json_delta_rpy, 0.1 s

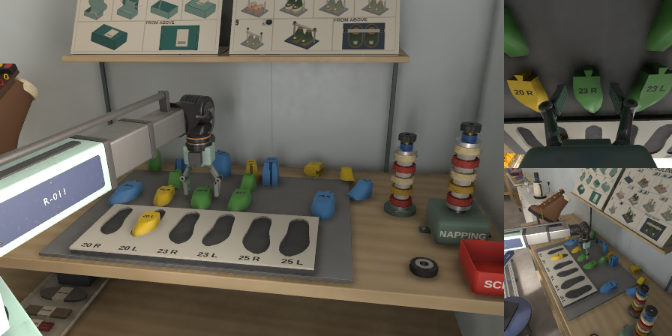R 682 262 34, 0 0 -100, 59 -81 0, 72. Base. Camera 38 -641 532, 63 68 -37, 73 -68 -2

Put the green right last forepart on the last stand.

{"arm": {"position": {"x": -0.3, "y": -0.1, "z": -0.1}}}
